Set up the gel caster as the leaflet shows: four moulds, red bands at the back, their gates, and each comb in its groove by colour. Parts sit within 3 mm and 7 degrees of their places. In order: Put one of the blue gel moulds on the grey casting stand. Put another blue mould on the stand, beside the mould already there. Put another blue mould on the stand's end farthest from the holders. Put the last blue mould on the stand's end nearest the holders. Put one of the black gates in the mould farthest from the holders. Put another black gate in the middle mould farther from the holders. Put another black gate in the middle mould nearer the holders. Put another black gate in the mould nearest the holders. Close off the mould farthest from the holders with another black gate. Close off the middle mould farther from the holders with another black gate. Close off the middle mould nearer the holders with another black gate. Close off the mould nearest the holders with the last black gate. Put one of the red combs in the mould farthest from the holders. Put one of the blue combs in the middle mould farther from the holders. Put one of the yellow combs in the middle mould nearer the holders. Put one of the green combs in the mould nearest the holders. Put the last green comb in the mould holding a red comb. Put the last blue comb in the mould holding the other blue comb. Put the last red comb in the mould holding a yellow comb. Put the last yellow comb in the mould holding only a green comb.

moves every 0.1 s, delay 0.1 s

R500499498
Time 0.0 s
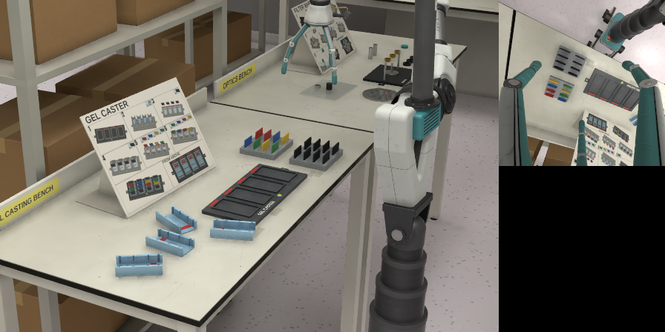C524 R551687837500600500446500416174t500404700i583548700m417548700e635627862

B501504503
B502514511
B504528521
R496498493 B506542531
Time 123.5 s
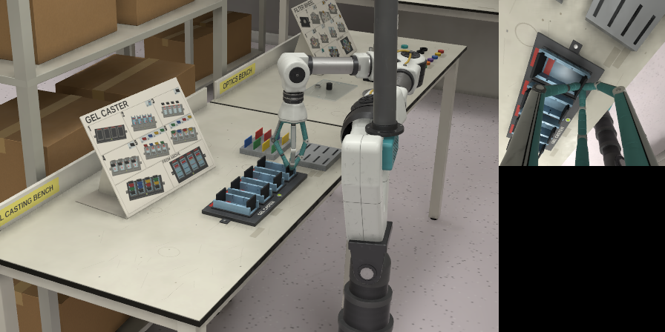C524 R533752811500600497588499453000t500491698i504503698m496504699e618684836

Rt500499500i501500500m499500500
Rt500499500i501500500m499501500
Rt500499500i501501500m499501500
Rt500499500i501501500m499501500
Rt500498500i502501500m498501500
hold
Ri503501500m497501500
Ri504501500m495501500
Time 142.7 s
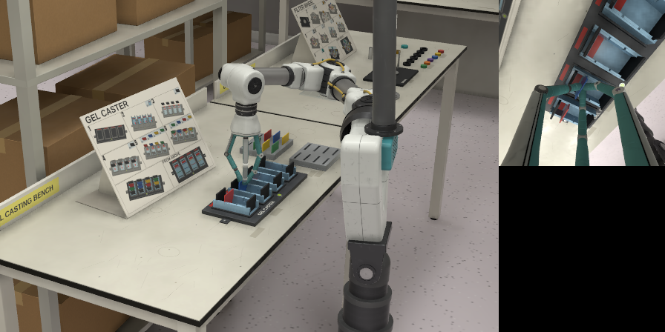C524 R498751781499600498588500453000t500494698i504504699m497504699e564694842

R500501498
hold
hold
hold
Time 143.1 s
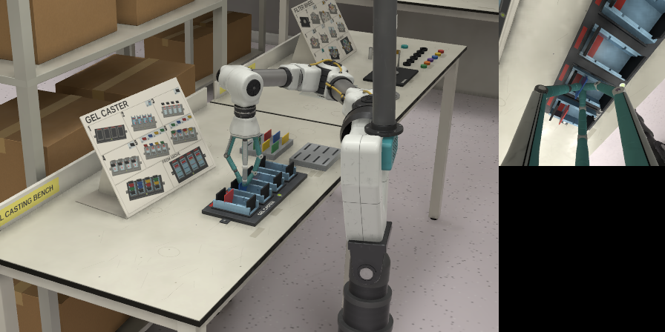C524 R498752781500600499588500453000t500494698i504504699m497504699e561694841

Rt500520492i475485487m524485487
Rt500507498i491495497m508495497
Rt500499500i501500500m499500500
Rt500499500i501500500m499500500
Rt500499500i501500500m499500500
Rt500498500i501500500m498500500
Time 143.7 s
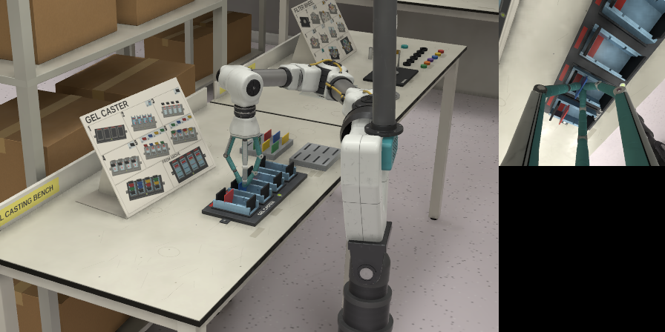C524 R498752781500600499588500453003t500492699i506505699m495505699e561694841

Rt500495500i505502500m494502500
Rt500494500i506502500m493503500
Rt500496500m495502500
Rt500499501m498500500
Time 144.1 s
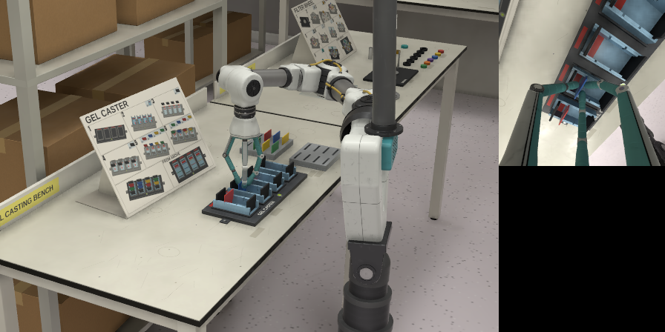C524 R498752781500600499588500453014t500486699i511507700m488508699e561694841

R501496499
R501487499
R501477501
R504475512
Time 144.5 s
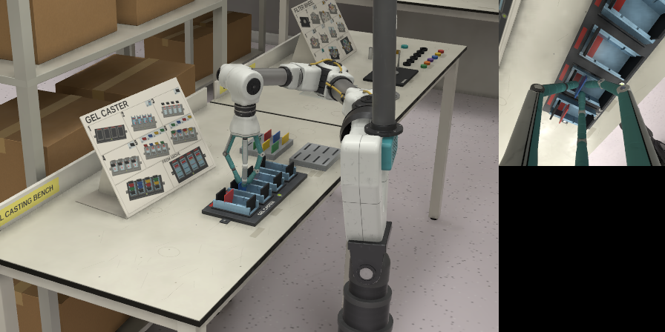C524 R498750781499600499588500453016t500486700i512507700m487507699e561694841

R507480526
R511488543
R514494554
R516498561
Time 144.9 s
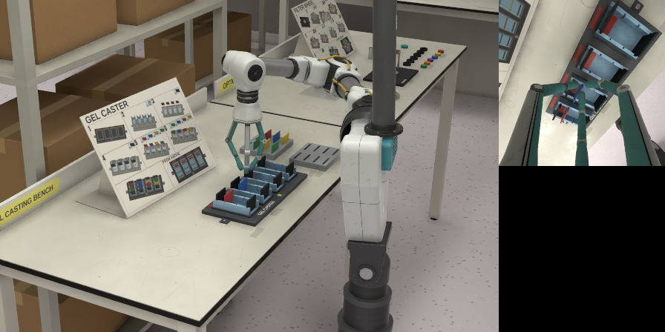C524 R500744792499600499588500453016t500486700i512507700m487507699e568692843

R516499562501499500500
R515499562
R515499562
R515498563
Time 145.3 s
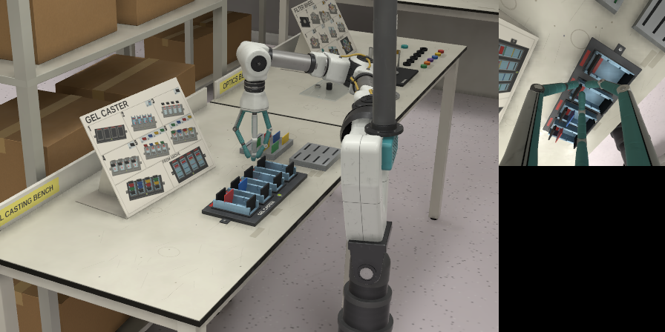C524 R505744814500600499589500454016t500486700i512507700m487507699e585691843

R516498563
R516499562
R515499562501499500500
R515499562
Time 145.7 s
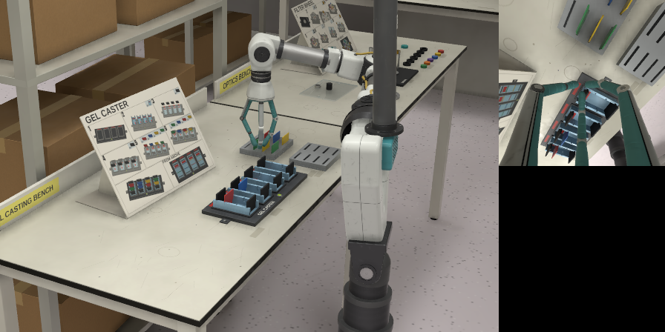C524 R510744834500600499589500454016t500486700i512507700m487507699e596689842

R515499561
R513504554
R511509543
R507516526
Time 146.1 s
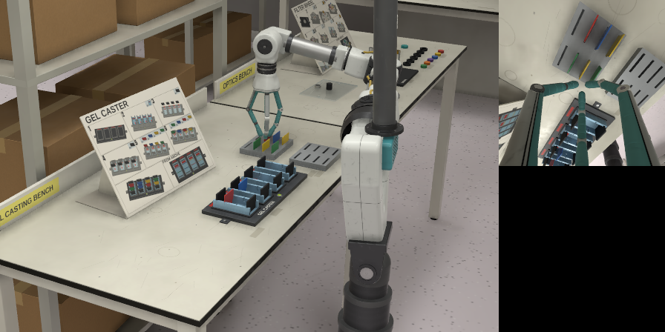C524 R515745857500600499589500454016t500486700i512507700m487507699e601689841

R504521512
R501521502
R500519498501500500500
R500511498
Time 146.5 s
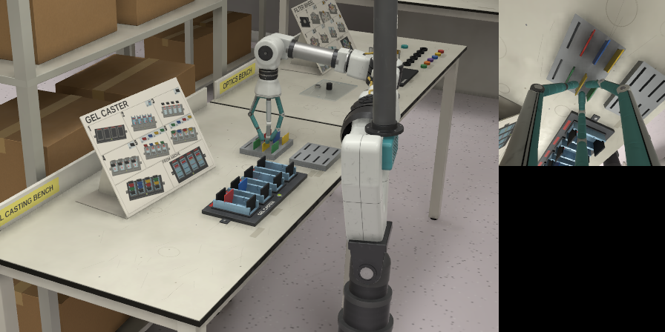C524 R516752862500600499589500454016t500486700i512507700m487507699e602689841

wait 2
R501499498
hold
Rt500504500i498498500m502499500
Rt500506500i496497500m504497500
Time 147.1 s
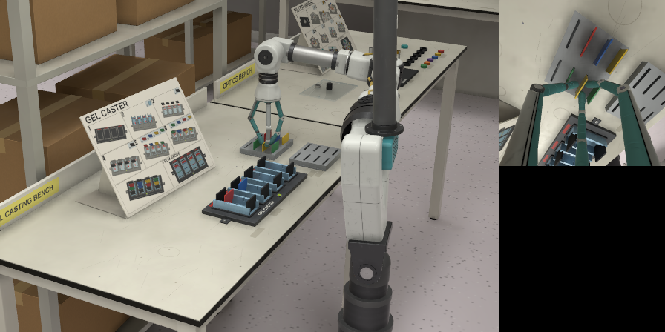C524 R516755862500600500589500454016t500486700i512507700m487507699e603689841

Rt500506500i496497500m504497500
Rt500506500i495497500m504498500
Rt500501500i495497500m505497500
Rt500500499i500500499
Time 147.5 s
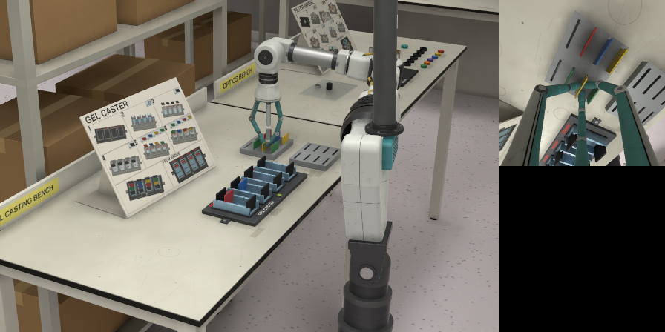C524 R516755862500600500589500454006t500492700i508505700m491505700e603689841

Ri501500499m505496499
Rt500509497i492495497m506496497
Rt500520493i478487491m518489491
Rt500528488i469481483m529482483
